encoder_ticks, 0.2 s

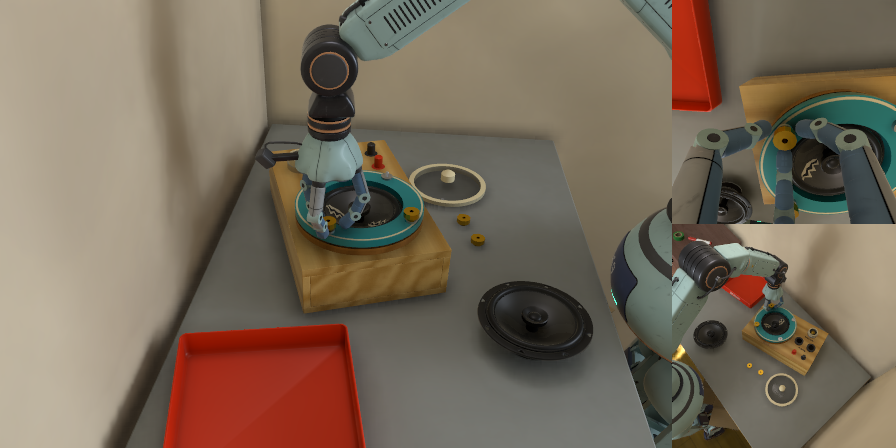R joints -16 39 84 -1 53 111, 551 160 136, 0 0 -100, -8 -100 0, 31, tips 0 -24 146, 20 11 147, -20 12 147. Torso joints 318. Base. Camera 318 918 688, 23 -78 -58, -96 -28 1
1865,2487,3007,2032,2648,3316,31,0,-24,146,20,11,147,-20,12,147,318,0,0,2048

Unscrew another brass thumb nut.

1864,2487,3008,2030,2648,3653,30,0,-23,146,21,11,146,-20,12,147,318,0,0,2048
